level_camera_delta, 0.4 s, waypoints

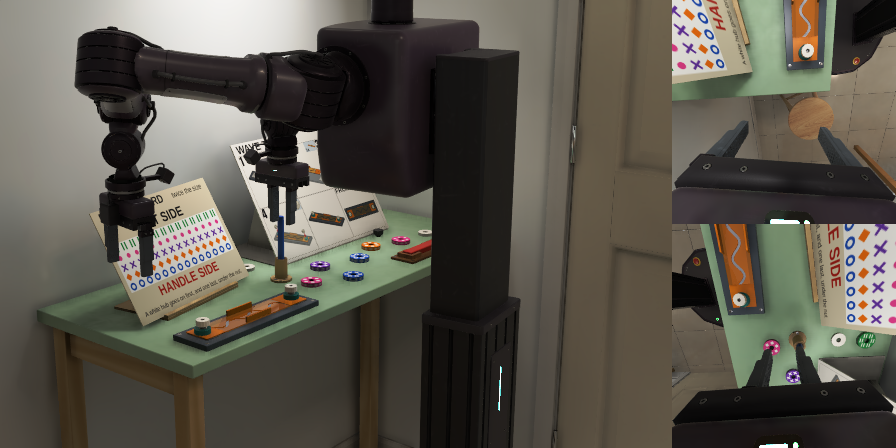R -112 576 2131, 0 100 0, -80 0 60, 33. L -365 560 1763, 0 100 0, 68 0 -74, 100. Base. Camera 732, 0 27 96, 100 0 0

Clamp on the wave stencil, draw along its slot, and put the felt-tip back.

R491483546500446500500 L494496497500499500500 B500500500
